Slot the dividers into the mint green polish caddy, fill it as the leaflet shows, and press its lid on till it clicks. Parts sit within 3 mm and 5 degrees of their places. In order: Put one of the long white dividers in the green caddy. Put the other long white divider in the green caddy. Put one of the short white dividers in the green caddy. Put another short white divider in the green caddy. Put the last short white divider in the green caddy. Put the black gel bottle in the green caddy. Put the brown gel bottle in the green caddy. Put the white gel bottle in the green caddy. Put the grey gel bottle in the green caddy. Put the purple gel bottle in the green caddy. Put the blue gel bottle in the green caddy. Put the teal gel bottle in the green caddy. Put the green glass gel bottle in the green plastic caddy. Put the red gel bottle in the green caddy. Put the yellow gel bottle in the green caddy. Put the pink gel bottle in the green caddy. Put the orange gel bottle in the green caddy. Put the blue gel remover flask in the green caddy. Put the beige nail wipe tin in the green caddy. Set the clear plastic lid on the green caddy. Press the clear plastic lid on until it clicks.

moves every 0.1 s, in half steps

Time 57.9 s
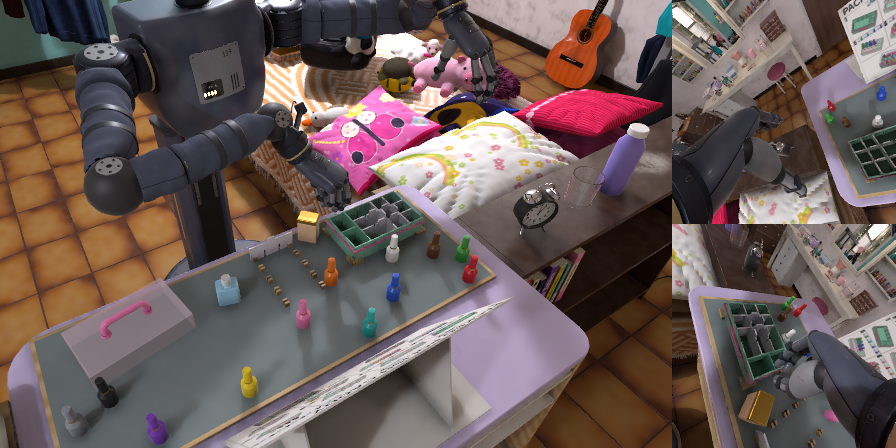C543 R498677456503600501596497471010t515535624i524560625m506559625r490541566l478539559e412630409 L564623488500600500432500573096t515512623i521394624m504394625r487393622l472396602e550619573

R447500482500536503500e481492494
R445500480499536504500
R445500483500534503500
R445500483499534501500
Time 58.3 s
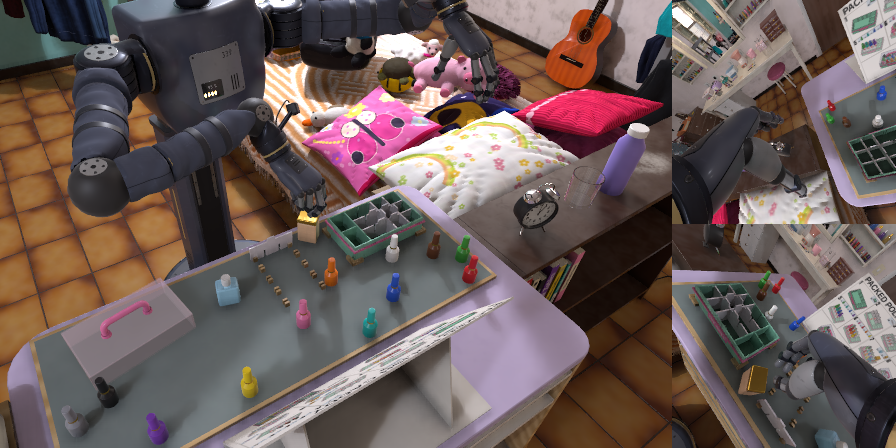C543 R486677452502600501585499447010t515535624i524560625m506559625r490541566l478539559e407630407 L564623488500600500432500573096t515512623i521394624m504394625r487393622l472396602e550619573

R447502482500536503500
R447504482500536503500
R447504482500536503500
R447508482500534503500
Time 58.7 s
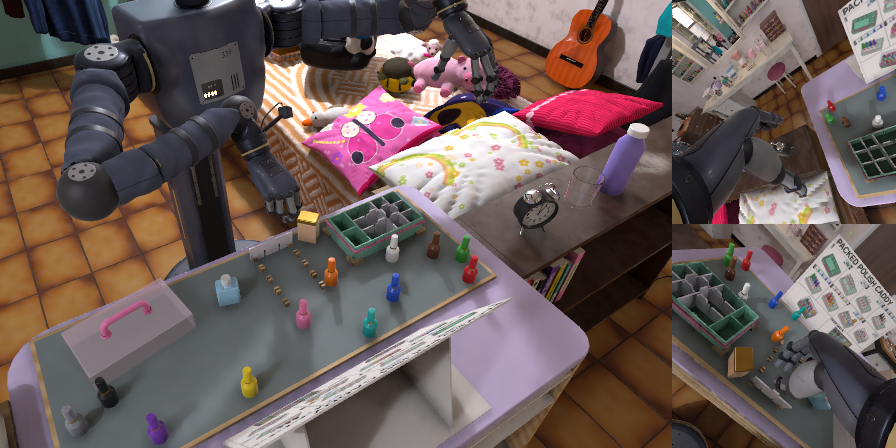C543 R474678448501600500567499426010t515535624i524560625m506559625r490541566l478539559e402632406 L564623488500600500432500573096t515512623i521394624m504394625r487393622l472396602e550619573

R452510484500532503500e486504498
R471508490500520503500
hold
R500502500499500501500
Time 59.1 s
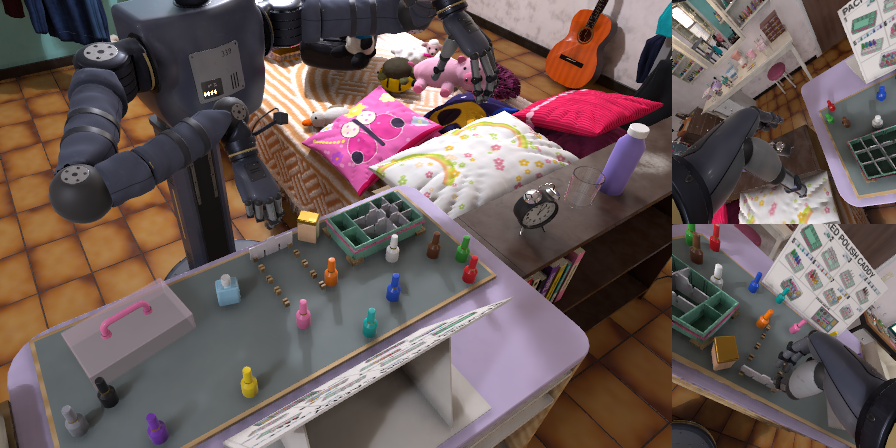C543 R468679446500600501555500416010t515535624i524560625m506559625r490541566l478539559e400632406 L564623488500600500432500573096t515512623i521394624m504394625r487393622l472396602e550619573

hold
hold
hold
hold
R501526499t500499500m500501500
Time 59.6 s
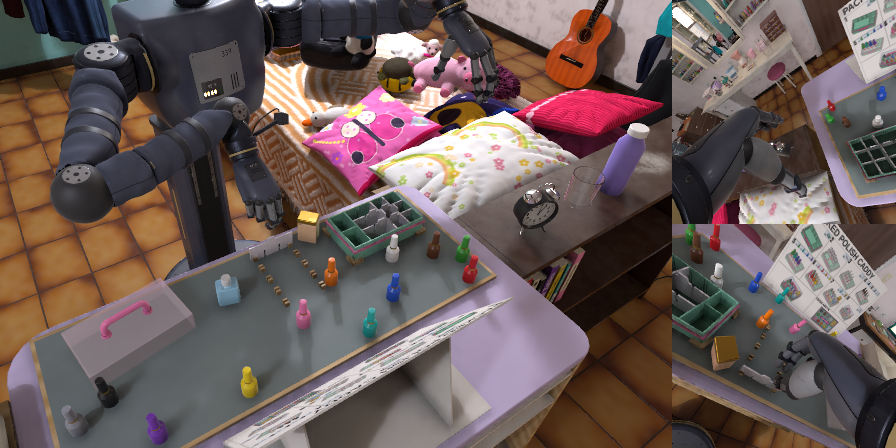C543 R468679446500600500555500417010t515535624i524560625m506559625r490541566l478539559e400632406 L564623488500600500432500573096t515512623i521394624m504394625r487393622l472396602e550619573

R503550497
R500558497
R499552499
R500538500
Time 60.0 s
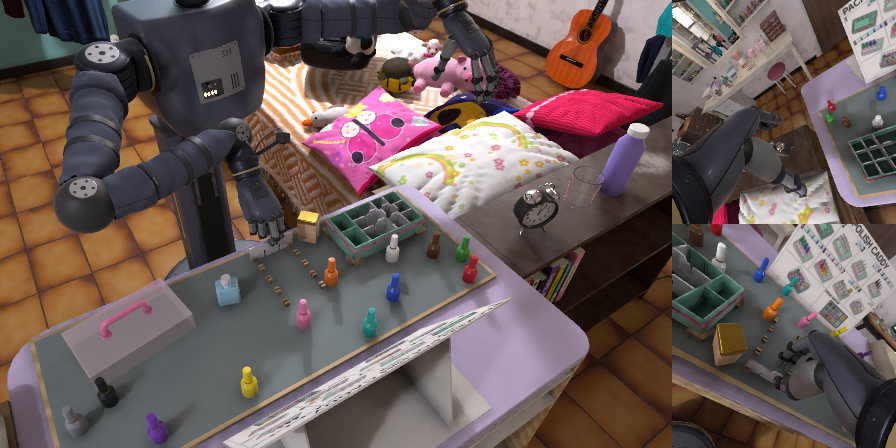C543 R468692445500600500555500417012t515534624i524560625m506560625r490541566l478539559e399639407 L564623488500600500432500573096t515512623i521394624m504394625r487393622l472396602e550619573

R500524500
R500512500
hold
hold
Rt500504500i500497500m500496500
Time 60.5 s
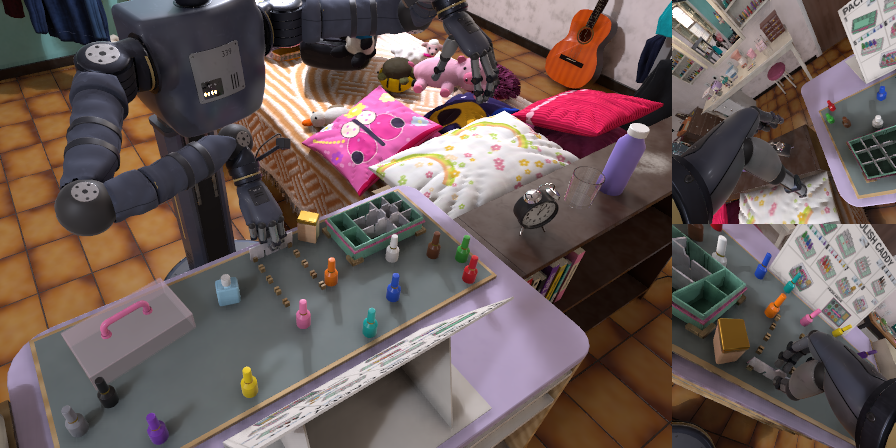C543 R468694445500600500555500417011t515534624i524559625m506560625r490541566l478539559e399641407 L564623488500600500432500573096t515512623i521394624m504394625r487393622l472396602e550619573

Rt500505500i500496500m500495500
Ri500496500m500495500
Rt500504500i500495500m500495500
Rt500504500i500495500m500495500
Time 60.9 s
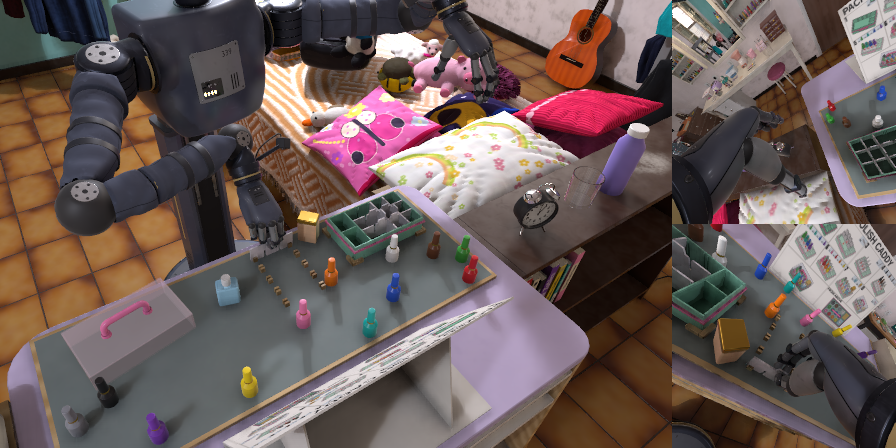C543 R468694445500600500555500417002t515538624i524555625m506555625r490541566l478539559e399641407 L564623488500600500432500573096t515512623i521394624m504394625r487393622l472396602e550619573

Rt500501500i500495500
Rt501504498i499499499m500499498
Rt501509496i499498498m500498497r500500497l501501498
R499498501t501511496m500498498e503490497
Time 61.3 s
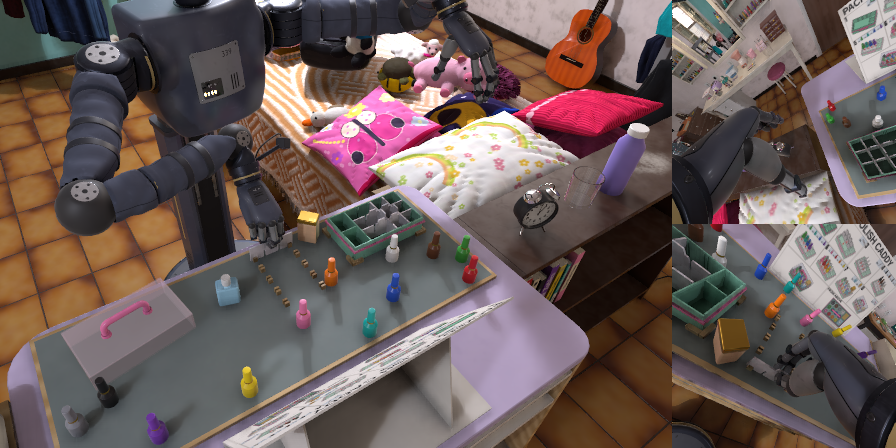C543 R468694445500600500555500416000t515539624i524554625m506554625r490541564l479539558e399641407 L564623488500600500432500573096t515512623i521394624m504394625r487393622l472396602e550619573

R499484501i499497499m500496499r500500497l501501497
R500468500500498500500t501508498r500500497
R500450500500488500500t501507498i499496499l500500498
R500438500500478500500r500500497l500500498
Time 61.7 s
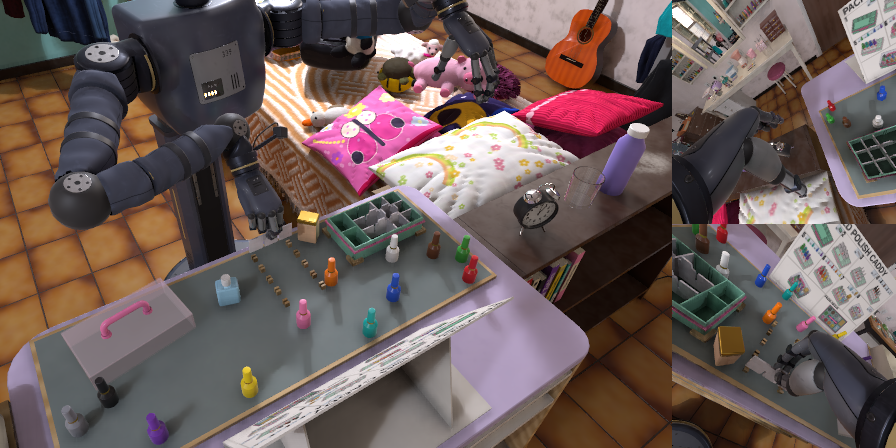C543 R468686445500600500560500420000t515540624i524554625m507554625r490541561l479540555e398636406 L564623488500600500432500573096t515512623i521394624m504394625r487393622l472396602e550619573

R501432501500470500500
R506432503499466499500m499496498r500501497l500501498
R517434505499464499500e481452494
R529438510500464500500
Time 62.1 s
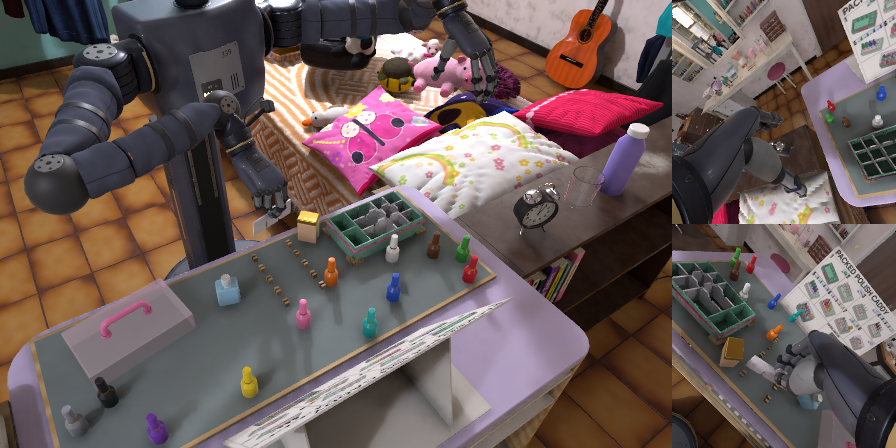C543 R471671446501600499578499438000t515540624i524554625m506554625r490541558l478541553e393627404 L564623488500600500432500573096t515512623i521394624m504394625r487393622l472396602e550619573

R540448512500464500500r500501498l500501498
R550458516499464499500
R558468517500466497500
R560476520501466499500r500501499
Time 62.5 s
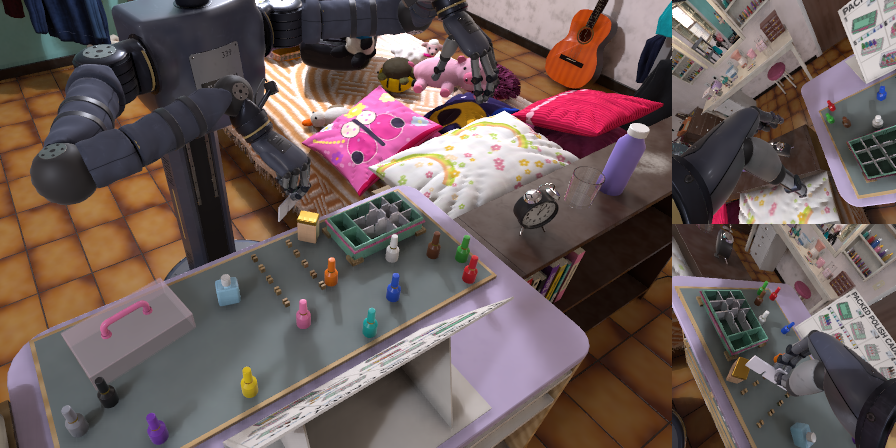C543 R480663449502600499591498458000t515540624i524554625m506554625r490542557l478542551e397621405 L564623488500600500432500573096t515512623i521394624m504394625r487393622l472396602e550619573

R565484521501464499500
R565492521500464497500
R565496521500466497500e542500511
R565500521500466497500e542500511
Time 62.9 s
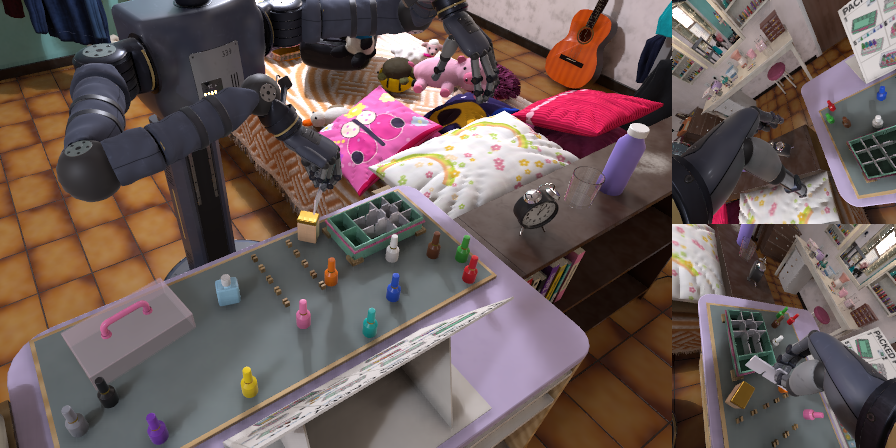C543 R497660454503600500599497487000t515540624i524554625m506554625r490543556l478542551e406621407 L564623488500600500432500573096t515512623i521394624m504394625r487393622l472396602e550619573

R565502521500464497500e543506512
R565506521500464497500e546508515
R565510521500466497500
R563516519500466497500
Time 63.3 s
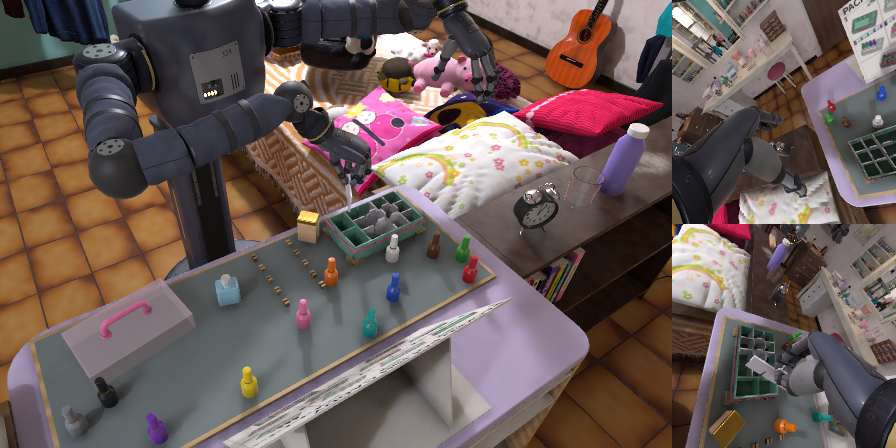C543 R511662459504600500599496514000t515540624i524554625m506554625r490543556l478542551e417622410 L564623488500600500432500573096t515512623i521394624m504394625r487393622l472396602e550619573

R559528518501464499500
R553536516501464499500
R540550512500464497500
R527558508501466496500
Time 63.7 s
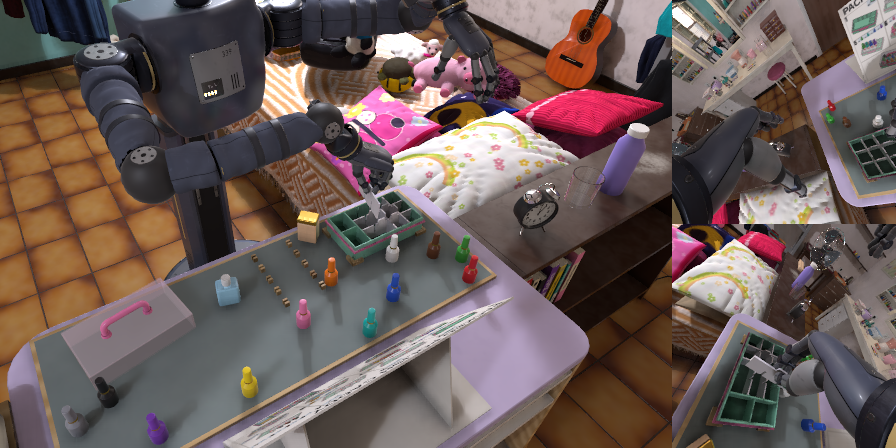C543 R522672462504600502591495540000t515540624i524554625m506554625r490543556l478542551e426629415 L564623488500600500432500573096t515512623i521394624m504394625r487393622l472396602e550619573

R513560504503468497500
R503554500501472499500
R500534500499482499500
hold
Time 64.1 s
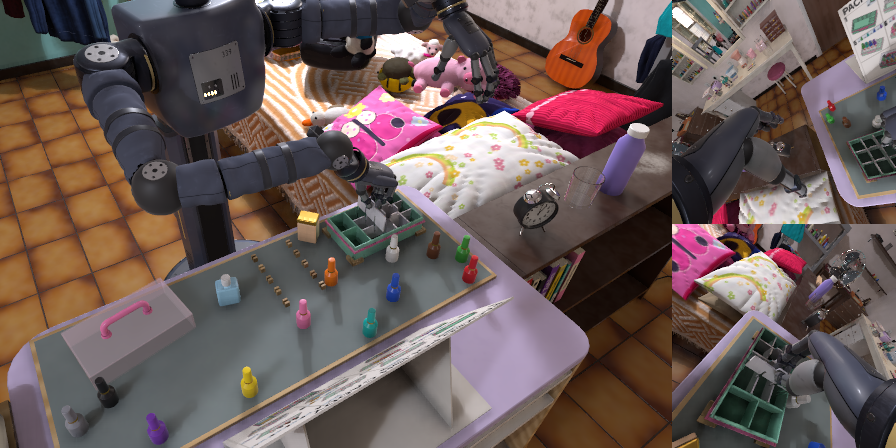C543 R523681462505600503583494555000t515540624i524554625m506554625r490543556l478542551e428637417 L564623488500600500432500573096t515512623i521394624m504394625r487393622l472396602e550619573

hold
hold
Rt500507498
hold
